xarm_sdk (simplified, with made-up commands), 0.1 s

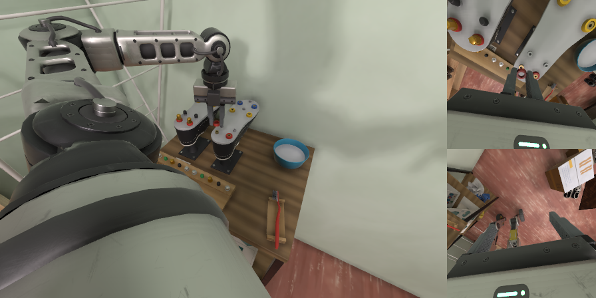R 379 -270 263, 0 0 -100, 0 -100 0, 110. L 313 473 201, 0 0 -100, 78 -62 0, 20. Base. Head 58 44. Camera 84 69 529, 38 61 -69, 85 -53 0
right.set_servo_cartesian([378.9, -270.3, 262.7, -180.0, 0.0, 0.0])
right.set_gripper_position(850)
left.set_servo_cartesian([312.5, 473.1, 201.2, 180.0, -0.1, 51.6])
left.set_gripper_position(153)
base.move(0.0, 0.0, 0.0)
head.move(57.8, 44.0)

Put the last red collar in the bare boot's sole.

right.set_servo_cartesian([378.9, -270.2, 262.6, -180.0, 0.0, 0.0])
left.set_servo_cartesian([312.4, 473.2, 201.1, 180.0, -0.1, 51.6])
left.set_gripper_position(0)
base.move(-0.2, 0.1, 0.0)
